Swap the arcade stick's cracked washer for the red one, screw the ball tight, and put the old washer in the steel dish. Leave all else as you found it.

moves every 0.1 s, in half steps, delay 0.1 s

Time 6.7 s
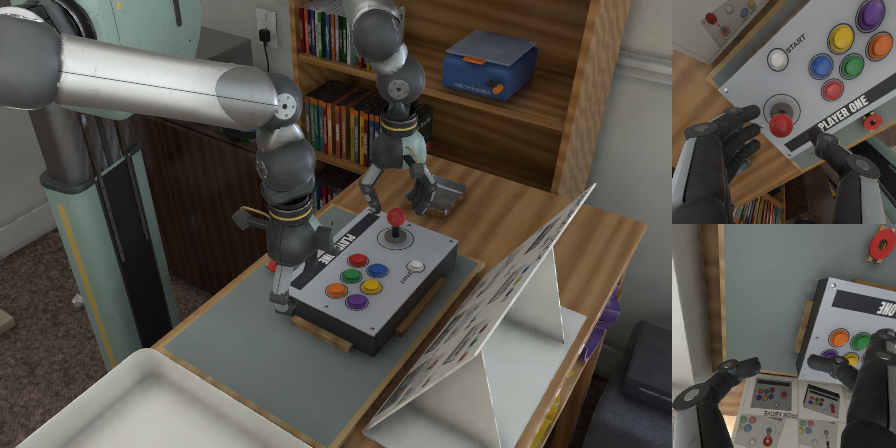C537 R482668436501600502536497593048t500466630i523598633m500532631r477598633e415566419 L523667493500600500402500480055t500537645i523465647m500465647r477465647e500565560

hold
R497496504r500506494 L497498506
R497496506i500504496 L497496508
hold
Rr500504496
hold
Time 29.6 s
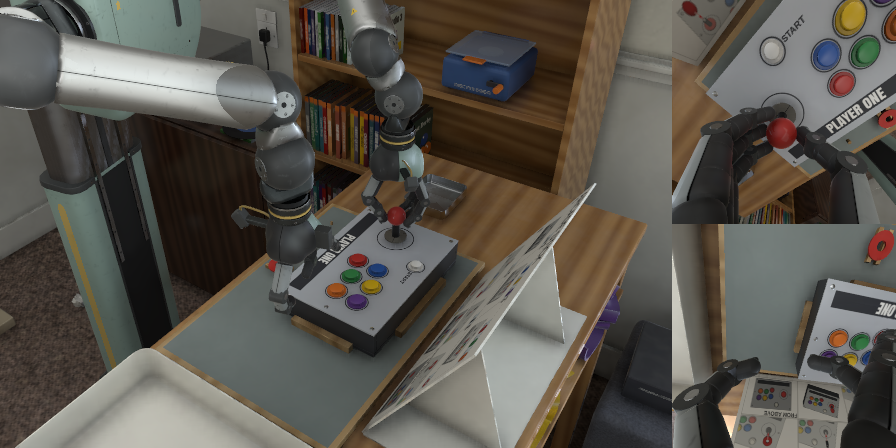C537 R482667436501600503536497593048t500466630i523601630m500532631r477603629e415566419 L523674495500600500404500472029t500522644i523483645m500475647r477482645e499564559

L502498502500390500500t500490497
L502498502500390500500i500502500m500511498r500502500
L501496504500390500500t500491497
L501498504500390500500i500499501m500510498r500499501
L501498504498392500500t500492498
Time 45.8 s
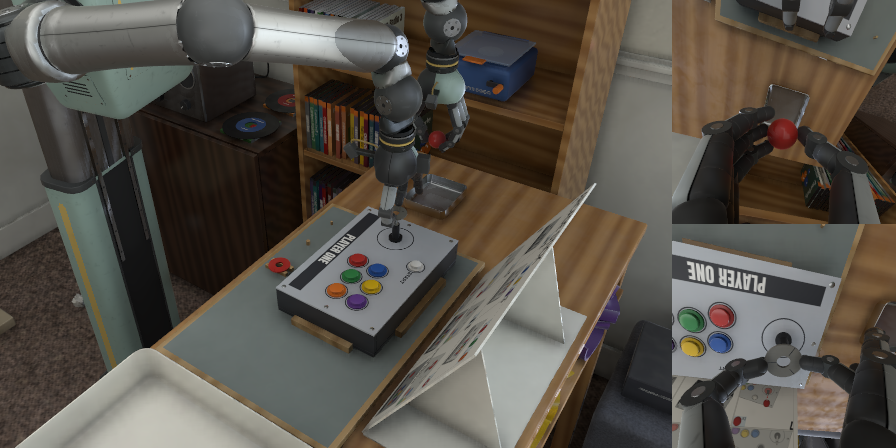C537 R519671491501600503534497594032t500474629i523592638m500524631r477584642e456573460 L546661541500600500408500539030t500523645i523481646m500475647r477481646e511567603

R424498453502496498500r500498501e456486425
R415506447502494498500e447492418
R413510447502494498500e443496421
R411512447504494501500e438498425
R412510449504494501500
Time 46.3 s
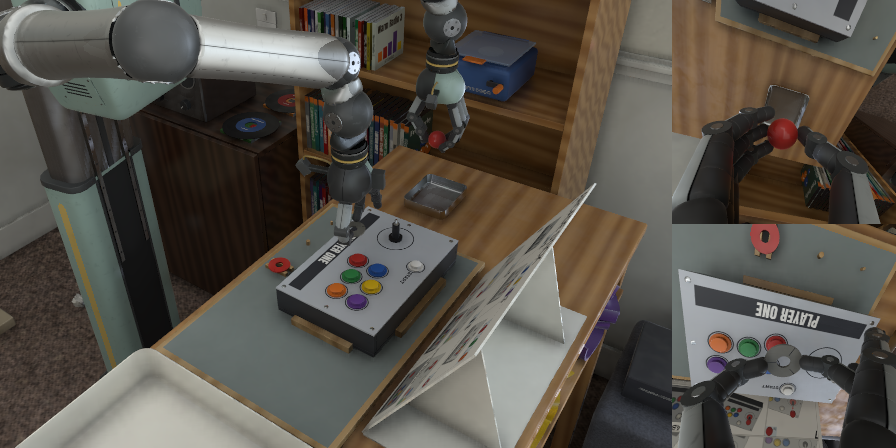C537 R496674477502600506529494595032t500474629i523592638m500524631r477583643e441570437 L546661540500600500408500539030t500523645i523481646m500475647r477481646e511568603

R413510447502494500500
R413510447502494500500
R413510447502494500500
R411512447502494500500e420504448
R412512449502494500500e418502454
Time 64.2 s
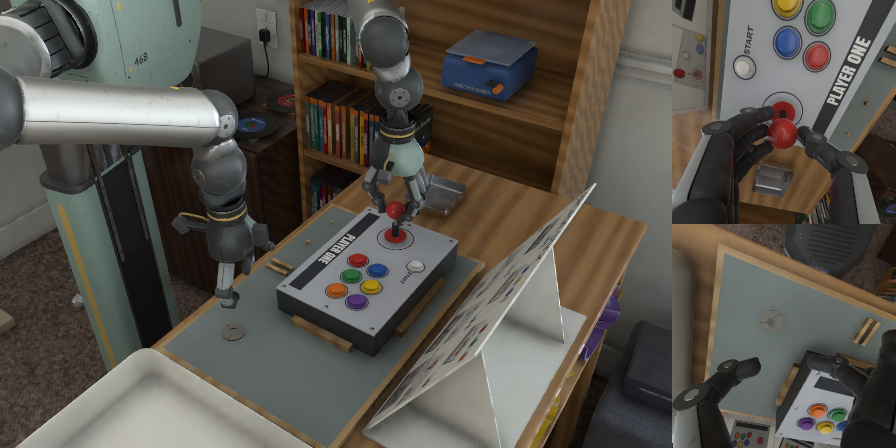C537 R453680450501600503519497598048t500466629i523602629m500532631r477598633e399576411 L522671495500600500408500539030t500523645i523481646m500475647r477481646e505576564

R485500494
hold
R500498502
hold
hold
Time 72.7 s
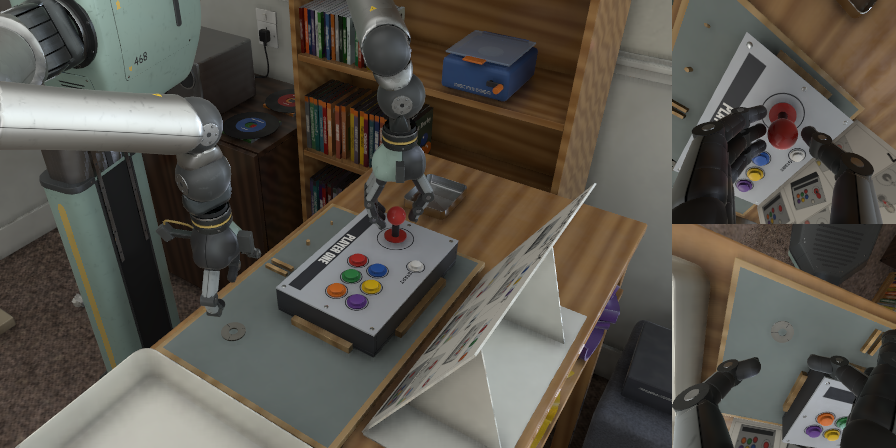C537 R451680450501600502519498598048t500466629i523602629m500532631r477598633e397576410 L524674495500600500596500527040t500529645i523472647m500472647r477472647e505578563

L497498504498390500500e500506498
L497500506500392500500e499504496
L497498504500390500500e497496495
L497498504500390500500e498500498
L495498503500390500500e499504496
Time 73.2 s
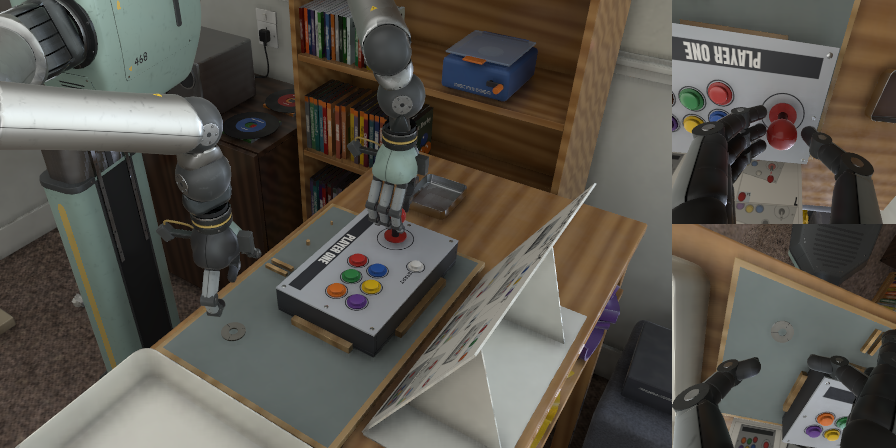C537 R451680450501600502519498598048t500466629i523602629m500532631r477598633e397576410 L523674495500600500536500593040t500529645i523472647m500472647r477472647e505578563

L495498503498390500500e500506498
L498498502498392500500t500496500i500504500m500504500r500503500e499504496
L498498502498392502500t500495500i500505500m500506500r500505500e497500493
L498498502498390502500t500495500i500505500r500505500
L495498503500390500500t500495500i500505500m500506500r500505500
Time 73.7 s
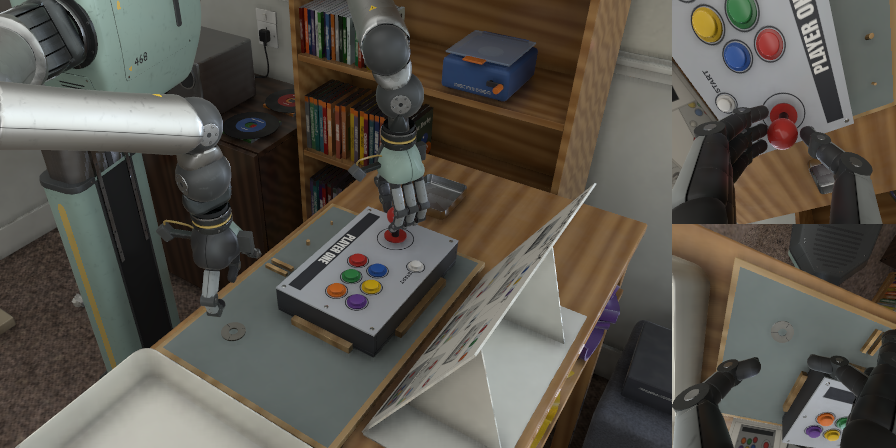C537 R451680450501600502519498598048t500466629i523602629m500532631r477598633e397576410 L523674495500600500437500578034t500526645i523476647m500475647r477475647e505579564

L497500504500416500500t500498499i500501500m500502499r500501500e501518496
L499498504500458500500t500492497i500503499m500506498r500503499
L499496504500514500500t500487495i500505498m500509497r500505498
L497498504500568500500t500487495i500505498
L499496504500600500500t500487496i500505499m500511497r500505499
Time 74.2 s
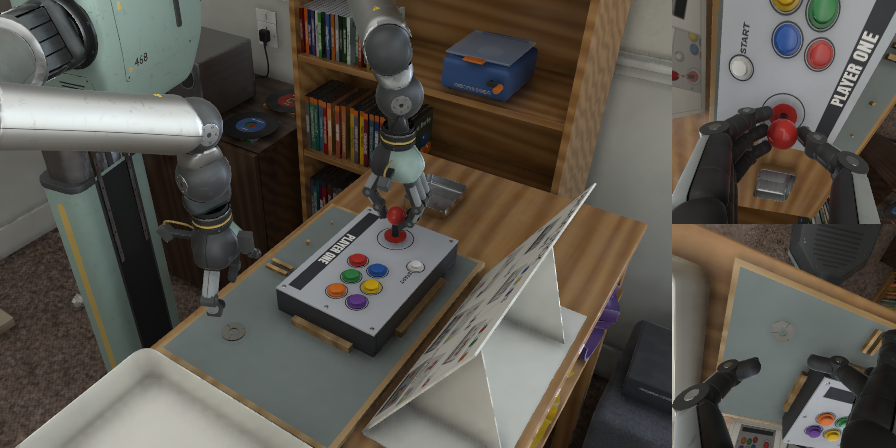C537 R451680450501600502519498598048t500466629i523602629m500532631r477598633e397576410 L523674495500600500414500552029t500522644i523481645m500475647r477481645e505580564

L501496504500610500500t500489497e491472493
L502496502500608500500m500512497
L502496502500610500500t500490497
L502496500500610500500t500492498i500499501m500510498r500499501
L500496500500610498500t500493498i500498501m500509498r500498501
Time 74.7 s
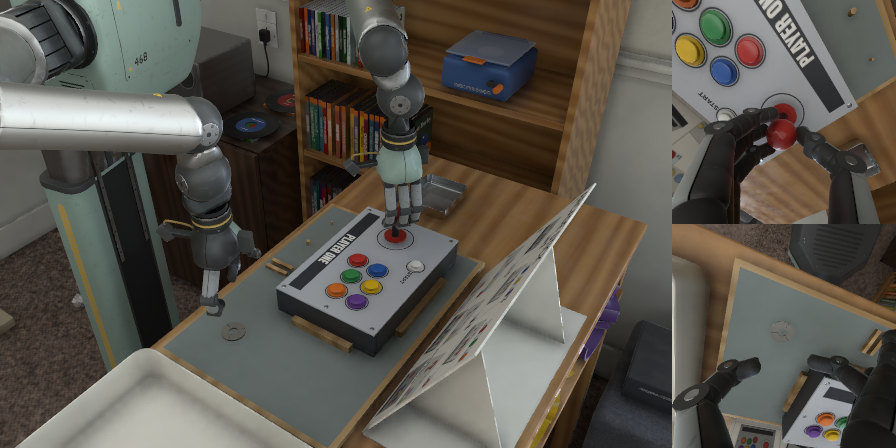C537 R451680450501600502519498598048t500466629i523602629m500532631r477598633e397576410 L523674496499600500500500600029t500521644i523485645m500475647r477485645e503573562

L500496500498610498500t500494498m500508498
L500496500500612500500t500495498i500498500m500507498r500498500
L500496500500610500500i500498500r500497500e488484486
L498498500500608500500t500496499e497502493
L498498500500610500500e499508494
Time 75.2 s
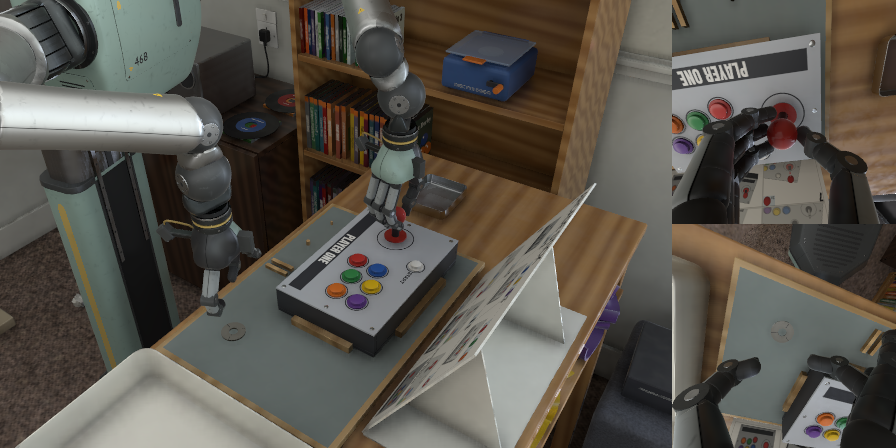C537 R451680449501600502519498598048t500466629i523602629m500532631r477598633e397576410 L524674495500600500591500542030t500523645i523482646m500475647r477481645e501568560

L498496500500610500500t500493498m500508498r500501500e497504493
L498496500500610498500t500492497i500501500e497502493
L498498502500612498500e499504494
L496498501500610500500t500492498m500509498r500501500e497502493
L496496501500610500500e497502493
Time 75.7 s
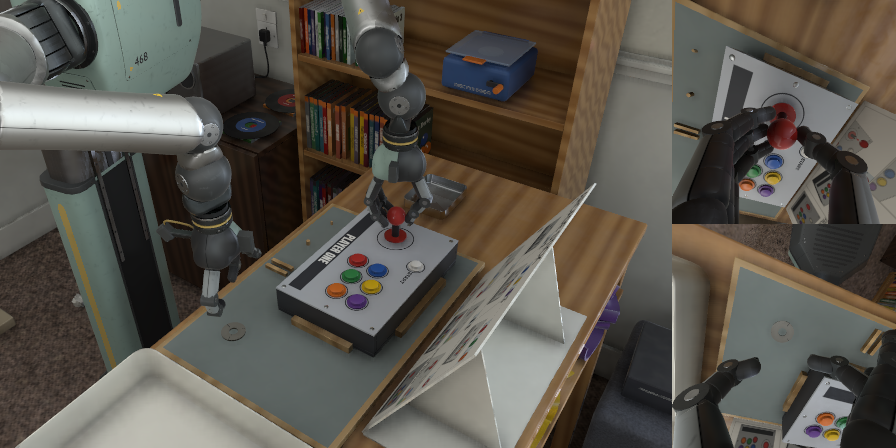C537 R451680449501600502519498598048t500466629i523602629m500532631r477598633e397576410 L524674495500600500581500442029t500522644i523482646m500475647r477482645e501568560

L496496501500608498500e499504496
L495498503500610498500e499502496
L495498503500610500500t500494498m500508498e499504496
L495498503500610500500t500495498i500499500r500499500e499504496
L495498505500608500500t500496498m500507498e500504498
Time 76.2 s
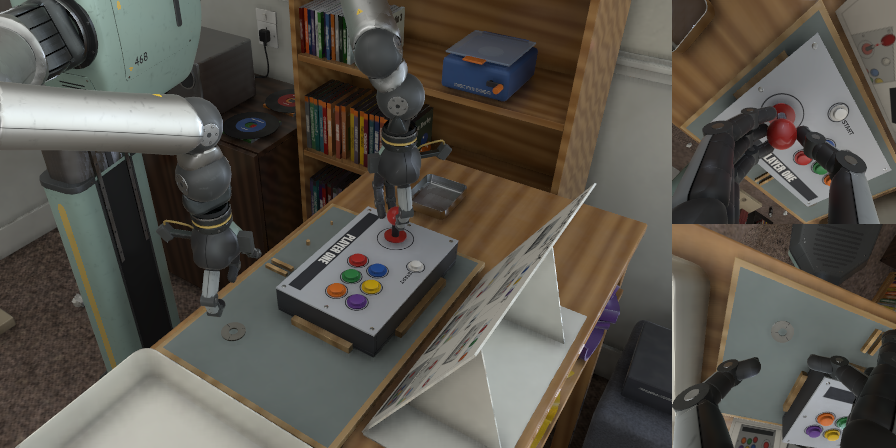C537 R451680449501600502519498598048t500466629i523602629m500532631r477598633e397576410 L523674495500600500491500400029t500522645i523483646m500475647r477482645e500568560

L495498505500610500500t500496499e500504498
L497498506500610498500m500508498e501504496
L497496506500610498500t500494498e497496495
L497498504500610500500t500497499m500504499
L497498504500610500500t500500499m500499500
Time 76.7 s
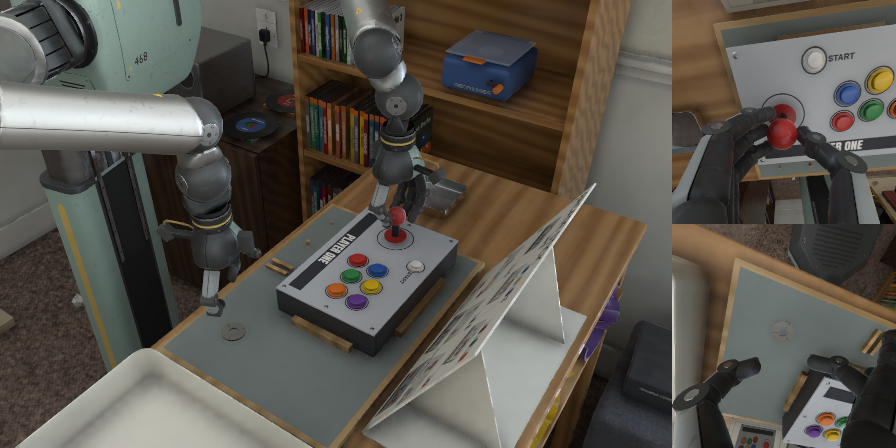C537 R451680449501600502519498598048t500466629i523602629m500532631r477598633e397576410 L523675495500600500415500448030t500522645i523482646m500475647r477481645e500566559

L497496504500586500500t500501500
L499496504500540500500t500501500i500499500m500499500r500499500
Lt500501500i500498500r500498500
Lt500502500i500498500m500499500r500498500
Lt500506500i500494500m500496499r500494500
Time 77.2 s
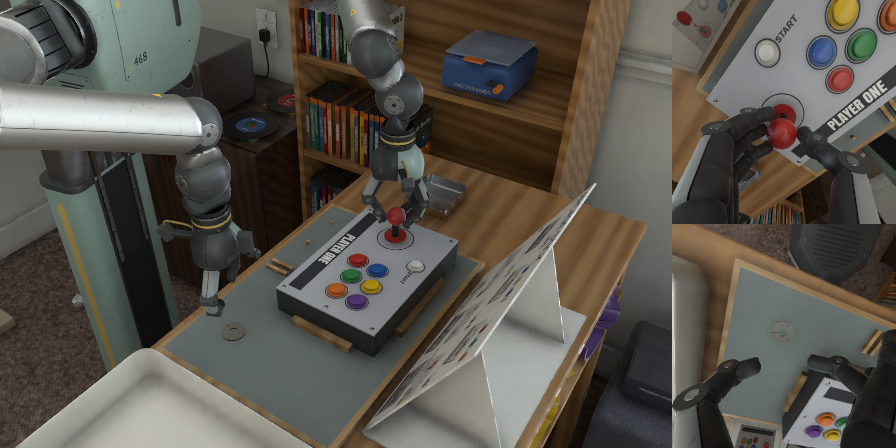C537 R451680449501600502519498598048t500466629i523602629m500532631r477598633e397576410 L523674495500600500400500495033t500524645i523481646m500473647r477480645e498563558

Lt500506500i500493500r500493500
Li500494501m500499500r500494501
L497500504500496500500t500502500i500496501m500501500
L498500502500458500500m500502500r500498501
L500498502498416500500
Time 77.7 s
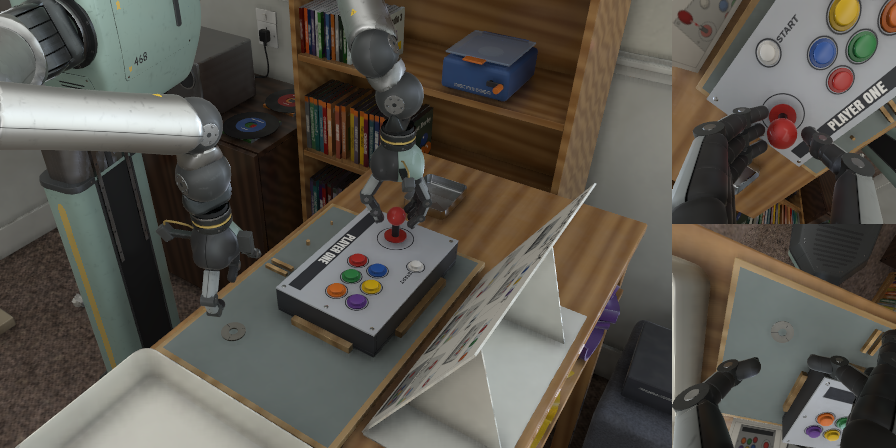C537 R451680450501600502519498598048t500466629i523602629m500532631r477598633e397576410 L523674495500600500401500489041t500530645i523473646m500471647r477473646e498564558

L500498502498394500500i500499500
L499498504500390500500
L499500504500390500500
L500500502500390500500
L500498502500392502500
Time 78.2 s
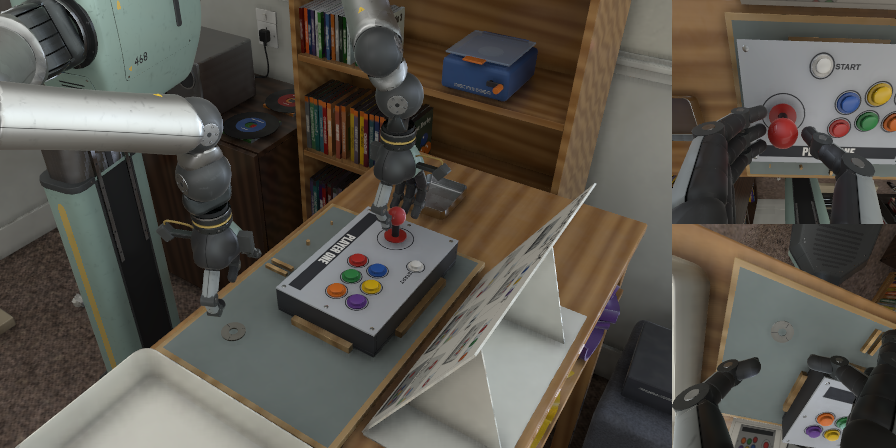C537 R451680450501600502519498598048t500466629i523602629m500532631r477598633e397576410 L523674495500600500456500410040t500530645i523472647m500472647r477473647e503572561

L502498502500392502500
L501500504500392500500
L499498504500390500500e504522501
L499498504500392500500e500510498
L499498504500392500500e499504496
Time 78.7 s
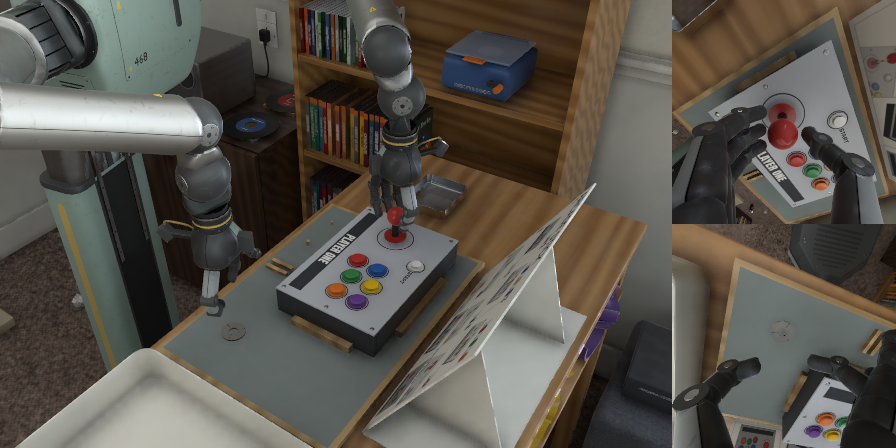C537 R451680450501600502519498598048t500466629i523602629m500532631r477598633e397576410 L524674495500600500563500422040t500530645i523472647m500472647r477473647e505578563

L499498504500390500500e498500498
L499498504500390500500e498502498
L499498506500390500500e500504500
L499498506498392500500e499500496
L497498506498390500500e499500496
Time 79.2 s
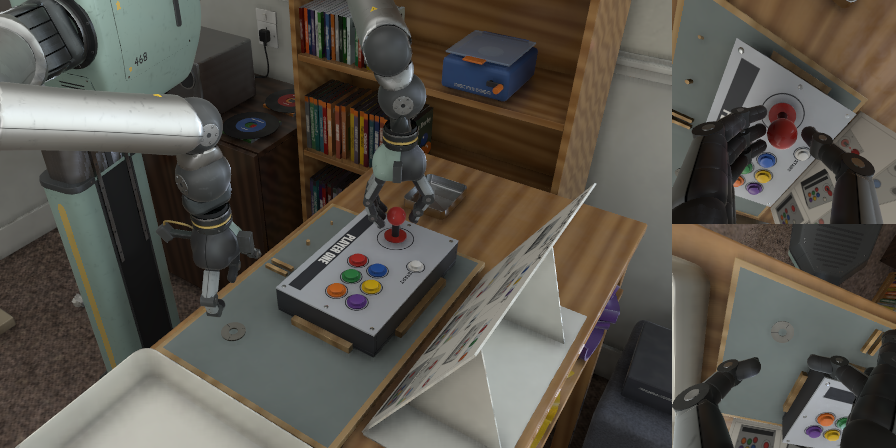C537 R451680449501600502519498598048t500466629i523602629m500532631r477598633e397576410 L524674495500600500599500514040t500530645i523472647m500472647r477473647e505578563

L497498504500390500500e499506496
L497498504500390502500e500510498
L497498504498390502500e500506498
L497498504500390500500e497496495
L497498504500390500500e497500493
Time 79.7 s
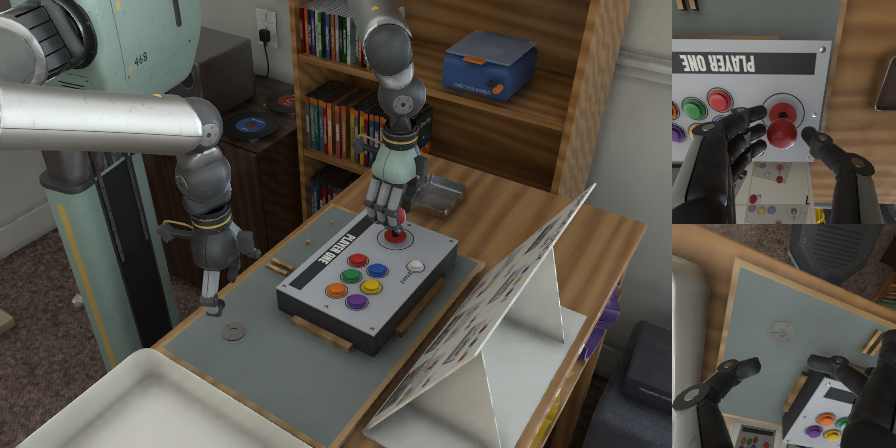C537 R451680449501600502519498598048t500466629i523602629m500532631r477598633e397576410 L524674496500600500547500588040t500530645i523472647m500472647r477473647e505578563

L495498503500390500500e498500498
L497498504498392500500t500499500i500501500m500502500r500502500e498498498
L497498504498392500500t500496500i500505500m500505500r500505500e500506498
L497498504500392502500t500495500m500505500r500505500e499504496
L498500502500390502500i500505500m500505500r500505500
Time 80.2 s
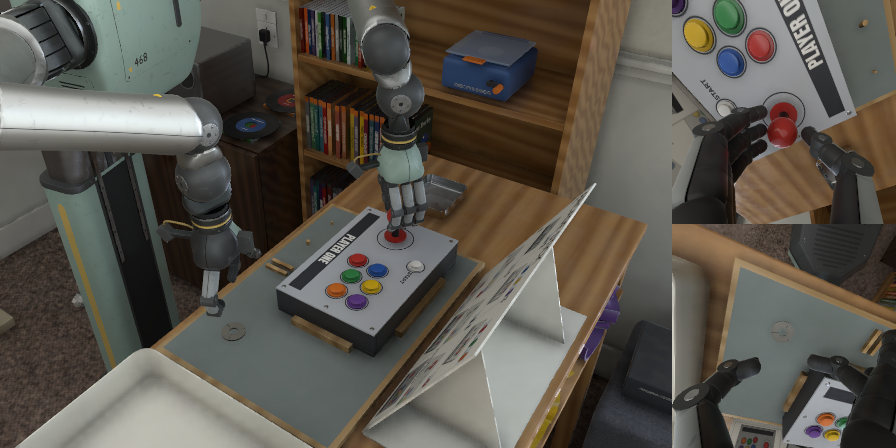C537 R451680450501600502519498598048t500466629i523602629m500532631r477598633e397576410 L523674496500600500439500579035t500527645i523476647m500474647r477476647e505578564

L496498501500394500500t500496500i500504500m500500499r500504500
L497498504500432500500t500498500i500501500m500502499r500501500
L499498506500480500500t500491497i500504498m500507498r500504498
L499498504498538498500t500484494i500507497m500512497r500508497e495484493
L499498504500584498500t500483494i500507498
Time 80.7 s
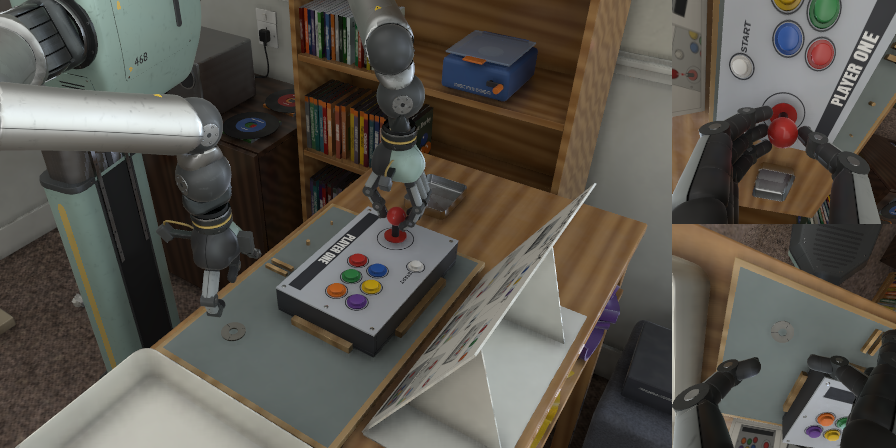C537 R451680450501600502519498598048t500466629i523602629m500532631r477598633e397576410 L523674495500600500410500544031t500523644i523480646m500475647r477481646e506580564

L499496504500606500500t500485495i500506499m500513497r500506499
L502496502500610500500t500487496i500503500r500503500
L502496502500610500500t500489496r500501500
L500496500500608500500t500491497i500500501m500511497r500499500
L500496500500610500500t500492498i500499501m500510498r500498501
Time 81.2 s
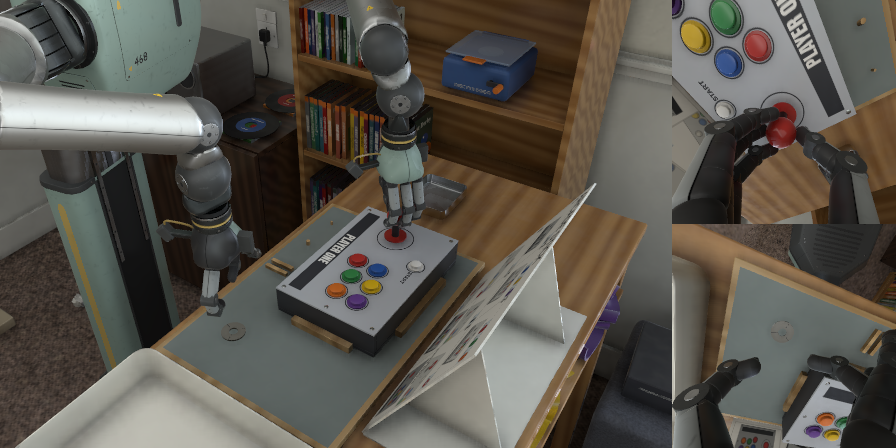C537 R451680450501600502519498598048t500466629i523602629m500532631r477598633e397576410 L523674496500600500488500599029t500521644i523486644m500474647r477488644e504573563

L500496500500610500500t500494498i500498500r500497501
L498498502500610500500t500495498i500498500m500509498r500497501e482470483
L498498502500610498500t500495499m500508499e486478486
L498496502500610498500t500495499i500498501r500498501e495498491
L498498502500608500500m500509498e499508494
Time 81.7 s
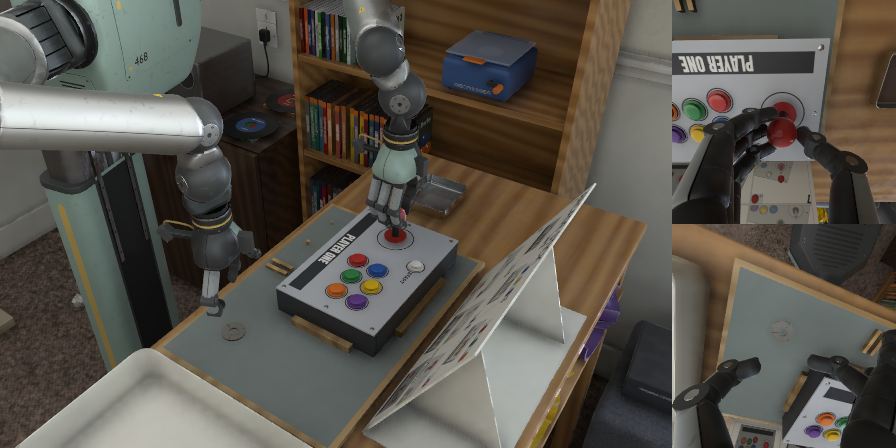C537 R451680449501600502519498598048t500466629i523602629m500532631r477598633e397576410 L524674495500600500580500560030t500523645i523484645m500475647r477484645e501568560

L499498504500610500500t500494498m500508498e499508494
L499498504500610498500m500507498e499506494
L499498504500610498500t500495498r500499500e497504492
L497498504500610498500t500496499i500499500m500507498e497502492
L497498504500612498500e497504492
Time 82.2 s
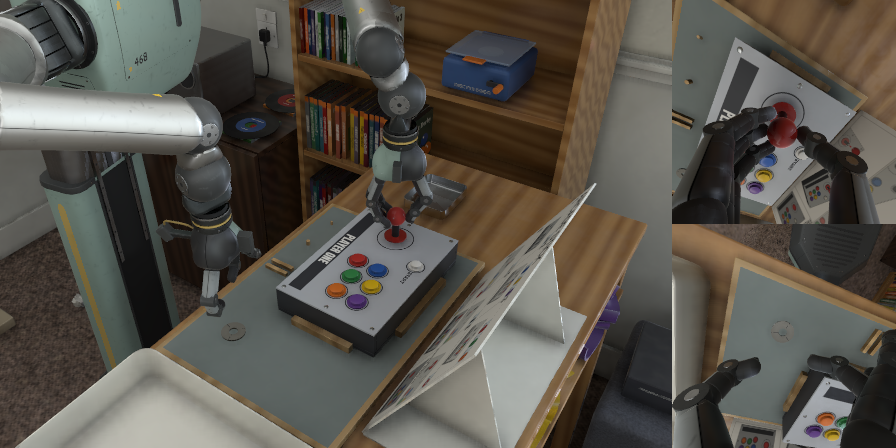C537 R451680449501600502519497598048t500466629i523602629m500532631r477598633e397576410 L524674495500600500588500453030t500523645i523482646m500475647r477483646e501568560

L497498504500610500500t500495499e497504492
L497498504500610500500t500494498e497504492
L498498502500610498500t500493498i500501500m500507499r500501500e497502493
L497498504500608498500e499504494
L497498504500610500500m500508498e501506496
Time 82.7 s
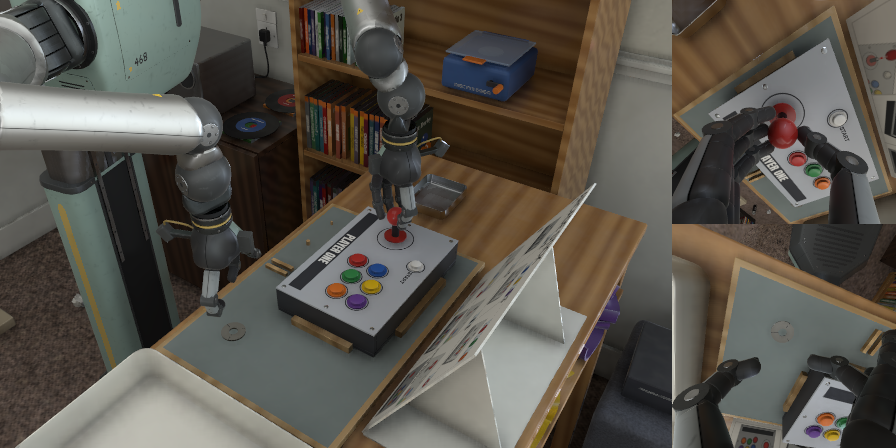C537 R451680449501600502519498598048t500466629i523602629m500532631r477598633e397576410 L523674495500600500504500400030t500523645i523482646m500475647r477483646e500568560

L497498504500612500500e500506498
L497498506500610500500e498502498
L499498506500610498500e499502496
L499498504500610498500t500496499m500506499
L499498504500610500500t500498500m500502500
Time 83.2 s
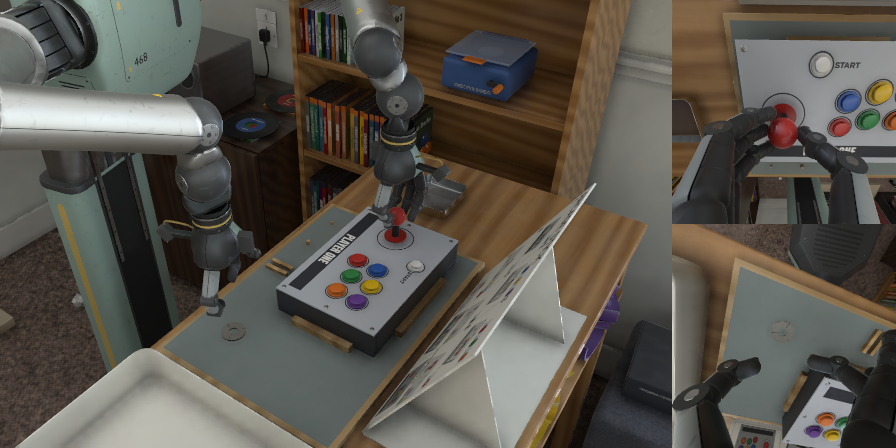C537 R451680450501600502519498598048t500466629i523602629m500532631r477598633e397576410 L523674495500600500416500446030t500523645i523483646m500476647r477483646e500566560

L499498504500606500500t500501500m500499500
L499498504500570500500i500499500r500499500
Li500498500m500499500r500498500
Lt500501500m500499500
Lt500503500i500496500m500497500r500497500
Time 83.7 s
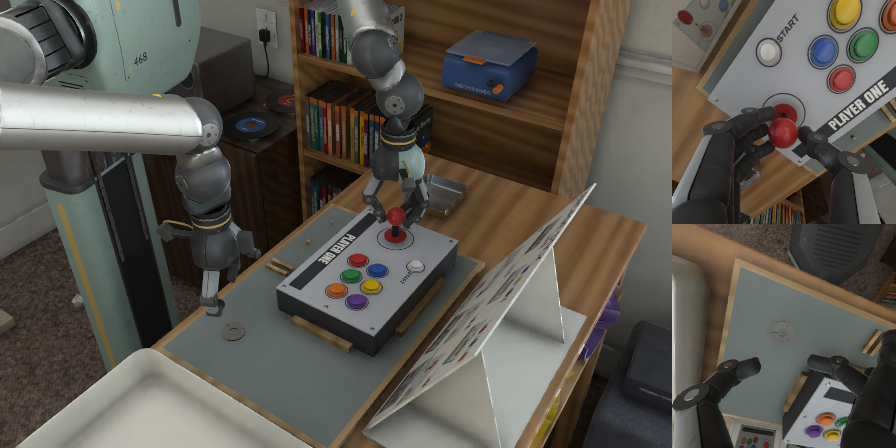C537 R451680449501600502519498598048t500466629i523602629m500532631r477598633e397576410 L523674495500600500400500494033t500525645i523481646m500474647r477482646e498563558

L497498504t500506499i500492500m500495499r500492500
L497498504500496500500m500497499r500491500
L498498502498458500500t500503500i500494501m500500499r500493501
L498498502498416500500m500501500
L500500502500396500500
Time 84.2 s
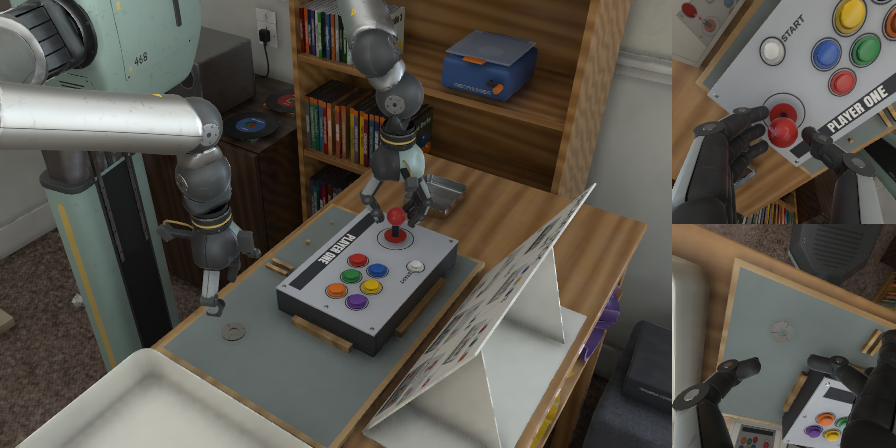C537 R451680449501600502519498598048t500466629i523602629m500532631r477598633e397576410 L523674495500600500407500464041t500530645i523473647m500471647r477473647e499565560

L500500502500390500500r500499500
L500498502500390500500t500499500
L500498502500390500500
L500500502500390500500
L499500504498390500500
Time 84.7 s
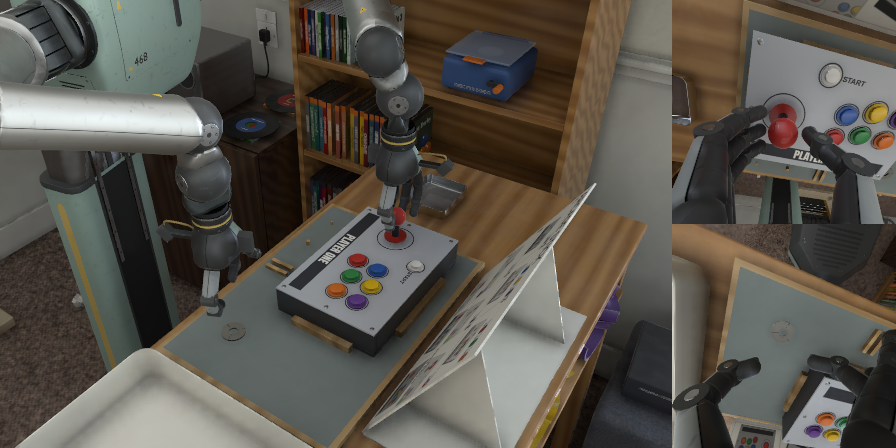C537 R451680449501600502519498598048t500466629i523602629m500532631r477598633e397576410 L523674495500600500485501401041t500530645i523472647m500472647r477472647e503573561

L501498504498392500500
L501498504500392502500
L499498504500390502500e501514496
L497498504500390500500e497496495
L497496504500392500500e497500493
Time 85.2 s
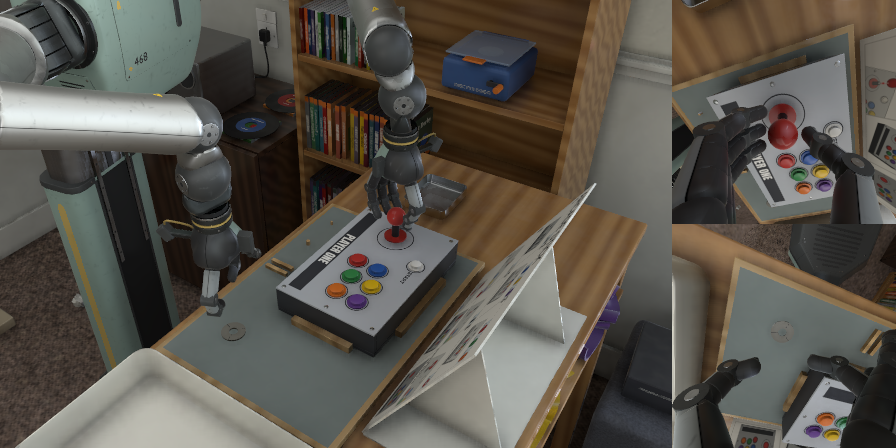C537 R451680450501600502519498598048t500466629i523602629m500532631r477598633e397576410 L524674495500600500571500429041t500530645i523472647m500472647r477472647e505578563

L499498504500390500500e499506496
L499500504500390500500e498502498
L499500506500390500500e498500498
L497498506498390500500e499500496
L497498504498390500500e500500500
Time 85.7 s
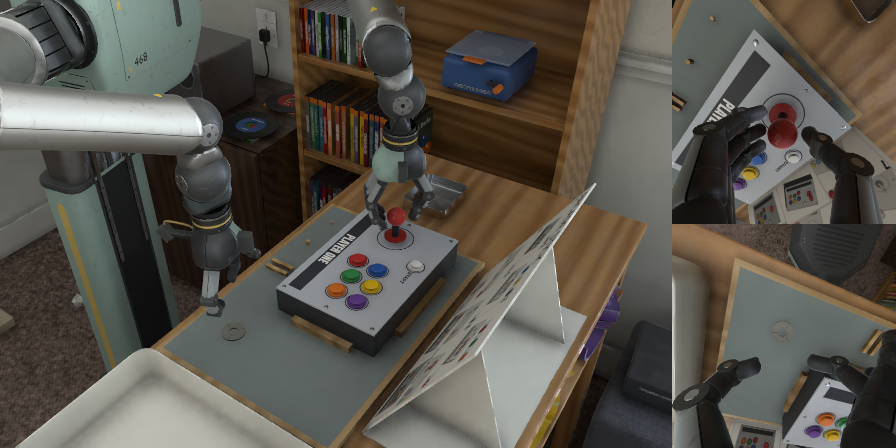C537 R451680450501600502519498598048t500466629i523602629m500532631r477598633e397576410 L524674495500600500597500525041t500530645i523472647m500472647r477472647e505578563

L497498504500390500500e499506496
L497498504500390502500e499504496
L497498504498392502500e500502500
L497498504498390500500e500506498
L495498503500390500500e497502493
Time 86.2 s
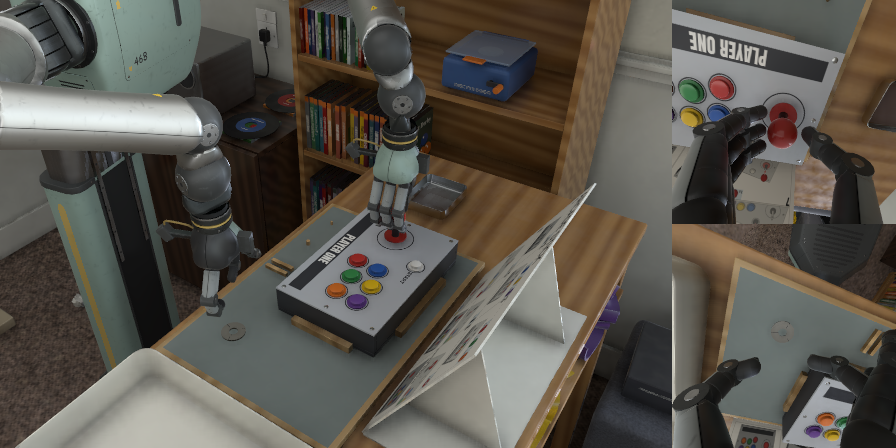C537 R451680449501600502519498598048t500466629i523602629m500532631r477598633e397576410 L523674495500600500528500596041t500530645i523472647m500472647r477472647e505578564

L495498503500390500500t500499500i500502500m500502500r500501500e497500493
L497498504500392500500t500495500i500505500m500505500r500505500e498500498
L497498504498392500500i500505500m500505500e500506498
L498498502498390500500t500495500i500505500m500502500r500505500
L497498504500394502500t500495500i500504500m500500499r500504500
